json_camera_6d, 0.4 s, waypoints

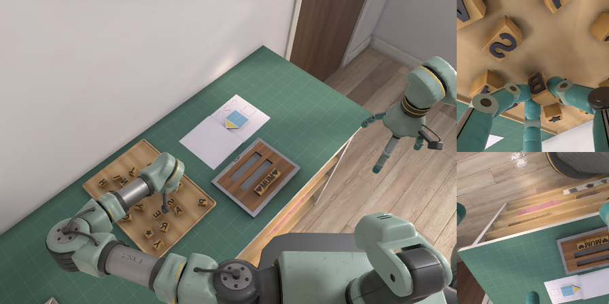R 415 -17 894, -1 54 84, -100 -2 0, 142, tips 0 -82 147, 71 41 147, -71 41 147. L -215 110 1122, -22 26 94, -80 50 -33, 13, tips 0 26 148, 7 -5 147, -8 -5 147. Base. Camera 1046, 1 -54 -84
{"right": {"position": [0.415, -0.017, 0.894], "rotation": [-0.013, 0.839, -0.544, -1.000, -0.016, 0.000], "gripper": 0.142, "thumb": [0.000, -0.082, 0.147], "index": [0.071, 0.041, 0.147], "middle": [-0.071, 0.041, 0.147]}, "left": {"position": [-0.215, 0.110, 1.122], "rotation": [0.552, 0.828, -0.099, -0.804, 0.496, -0.327], "gripper": 0.013, "thumb": [0.000, 0.026, 0.148], "index": [0.007, -0.005, 0.147], "middle": [-0.008, -0.005, 0.147]}, "base": [0.000, 0.000, 0.000]}

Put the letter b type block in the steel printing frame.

{"right": {"position": [0.414, -0.017, 0.894], "rotation": [-0.013, 0.839, -0.543, -1.000, -0.016, -0.001], "gripper": 0.142, "thumb": [0.000, -0.082, 0.147], "index": [0.071, 0.041, 0.147], "middle": [-0.071, 0.041, 0.147]}, "left": {"position": [-0.216, 0.108, 1.122], "rotation": [0.593, 0.711, -0.378, -0.804, 0.496, -0.328], "gripper": 0.000, "thumb": [0.000, 0.017, 0.145], "index": [0.004, 0.001, 0.145], "middle": [-0.007, 0.000, 0.146]}, "base": [0.000, 0.000, 0.000]}
